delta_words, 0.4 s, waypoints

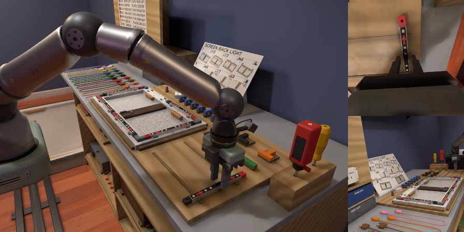R 123 452 533, 0 100 0, 53 0 -85, 30. Camera 502, 0 44 90, 100 0 0

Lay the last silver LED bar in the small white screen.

R down 12 away 1
